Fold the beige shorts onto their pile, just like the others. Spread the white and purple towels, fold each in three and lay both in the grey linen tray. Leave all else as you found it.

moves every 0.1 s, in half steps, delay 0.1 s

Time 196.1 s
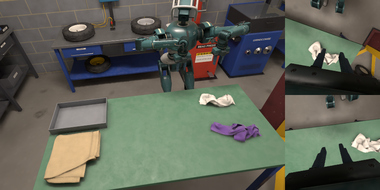C543 R557690516500600500598500522038e487649543 L627690532500600500597500522040e682646581

B507514495
B506513495
B505512496
B504511496
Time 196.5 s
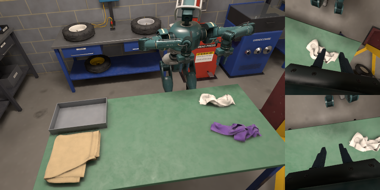C543 R561690515500600500598500521038e493649543 L632690530500600500598500521040e688646578

B504510497
B504508497
B503507498
B503506498
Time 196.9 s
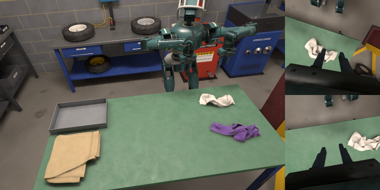C543 R565690514500600500598500520038e497649543 L636690528500600500598500520040e692646576

B502505498
hold
B501502499
hold
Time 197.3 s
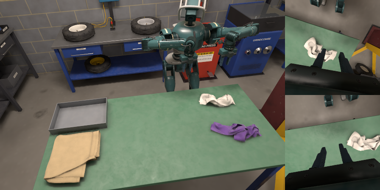C543 R566690514500600500598500519038e498649543 L637690528500600500598500520040e694646575

hold
hold
hold
hold
